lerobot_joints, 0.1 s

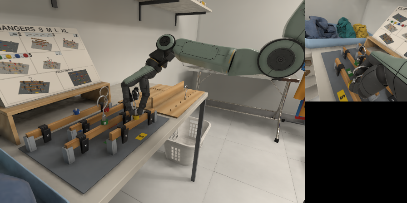R joints -6 16 83 35 -78 -33, 595 205 104, -21 23 -95, 72 70 1, 0, tips 21 42 149, 22 68 150, 9 54 75, -14 52 68. Torso joints 744. Base. Camera 219 607 346, 56 -75 -36, -80 -60 2
{"j1.pos": -6.3, "j2.pos": 16.0, "j3.pos": 83.1, "j4.pos": 35.5, "j5.pos": -78.0, "j6.pos": -33.0, "grip.pos": 0, "thumb_x.pos": 21.0, "thumb_y.pos": 41.8, "thumb_z.pos": 148.6, "index_x.pos": 21.6, "index_y.pos": 68.2, "index_z.pos": 150.2, "middle_x.pos": 8.6, "middle_y.pos": 53.9, "middle_z.pos": 75.1, "ring_x.pos": -13.6, "ring_y.pos": 51.6, "ring_z.pos": 67.6, "t1.pos": 744.2, "forward.pos": 0.0, "left.pos": 0.0, "turn_left.pos": 0.0}

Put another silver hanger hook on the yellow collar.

{"j1.pos": -6.5, "j2.pos": 16.0, "j3.pos": 82.6, "j4.pos": 35.2, "j5.pos": -77.6, "j6.pos": -33.1, "grip.pos": 0, "thumb_x.pos": 22.9, "thumb_y.pos": 55.1, "thumb_z.pos": 144.7, "index_x.pos": 23.5, "index_y.pos": 56.6, "index_z.pos": 146.3, "middle_x.pos": 8.6, "middle_y.pos": 54.0, "middle_z.pos": 75.7, "ring_x.pos": -13.3, "ring_y.pos": 51.7, "ring_z.pos": 68.3, "t1.pos": 743.9, "forward.pos": 0.0, "left.pos": 0.0, "turn_left.pos": 0.0}
